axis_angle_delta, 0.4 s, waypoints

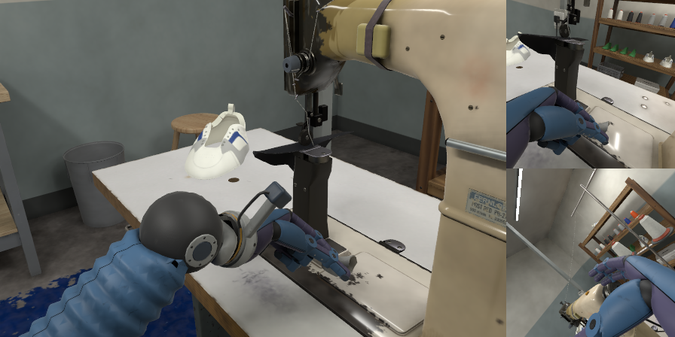R 541 -56 1222, -6 99 12, 100 6 6, 116, tips 15 -27 139, 23 111 142, 6 111 142, -11 111 137. L 633 337 810, 61 -50 -61, -62 -78 1, 0, tips 19 -37 144, 16 -52 143, 7 -38 66, -9 -36 57. Camera 271 -14 1176, 51 76 -40, 82 -57 -4

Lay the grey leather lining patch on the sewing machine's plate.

right position: 0.1 0.0 -0.1; rotation: -0.98 0.21 0.00 0.1
left position: 5.2 -2.5 -1.7; rotation: 0.30 0.35 0.89 9.4; thumb: -0.2 -2.0 -0.4; index: 0.3 2.3 -1.1; middle: 0.0 0.0 -0.1; ring: 0.0 0.0 0.0
